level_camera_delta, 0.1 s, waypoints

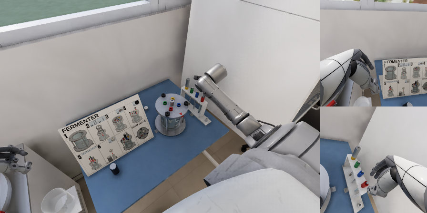R 269 624 681, 0 100 -1, 27 1 96, 34, tips 14 25 134, 26 75 136, 7 76 135, -11 44 71. L -438 495 209, 39 82 41, 72 0 -70, 18, tips 16 -27 122, 18 -75 123, 7 -47 80, -11 -43 71. Base. Head -34 48. Camera 1618, 0 75 67, 100 0 0

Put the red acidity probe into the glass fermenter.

R505503502501500500501t500500500i500500499m500501500r500500500 L500500500500500500501t500500500i500500500m500500500r500499500 B500500500 E500500
